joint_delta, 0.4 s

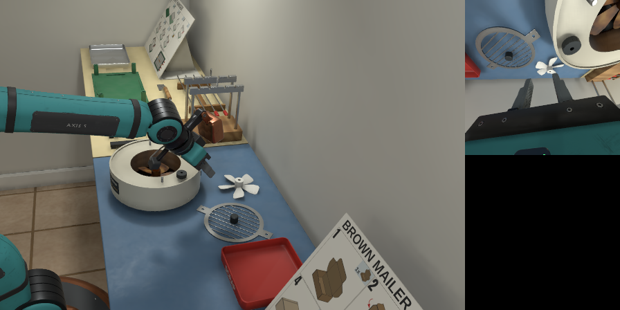R joints -26 -25 128 13 42 -23, 463 236 138, 45 39 -80, -66 75 -1, 40. Camera 504 -803 837, 2 85 -53, 100 2 8

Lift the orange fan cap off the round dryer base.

R301460521230523962500
